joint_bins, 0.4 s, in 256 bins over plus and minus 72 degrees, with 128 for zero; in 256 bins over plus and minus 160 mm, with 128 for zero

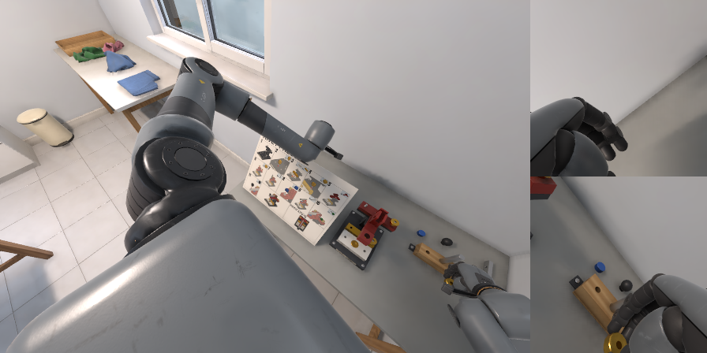R joints 18 56 -49 100 18 -46 41, 575 -282 889, 5 -19 -98, 97 25 0, 20, tips 17 27 123, 25 63 125, 6 64 125, -14 43 56. L joints 58 75 -89 111 31 -64 91, 576 321 975, -7 18 -98, -94 -34 1, 35, tips 16 -21 124, 26 -72 125, 6 -73 125, -13 -40 67. Torso joints 791. Base. Head 50 55. Camera 97 55 1535, 37 44 -82, 77 -64 0

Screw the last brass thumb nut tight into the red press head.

145 122 119 133 139 122 114 12 128 132 127 127 126 127 128 126 127 128 128 128 128 128 128 128 128 128 128 91 128 128 128 128 128 128 128 128 128 128 128 128 127 128 128 128 128 128
